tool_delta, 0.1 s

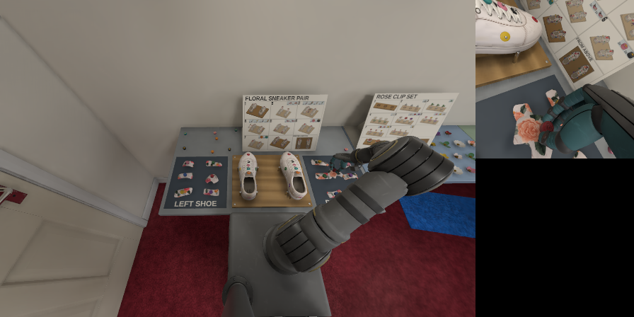R 457 646 375, 3 97 -22, -35 22 91, 10, tips 12 26 105, 20 48 106, 5 48 105. Base. Head 0 56. Camera 1536, 0 83 56, 100 0 0

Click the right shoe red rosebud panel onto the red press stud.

R554551465499502505490t502515496i498491497m500494497 B500500500
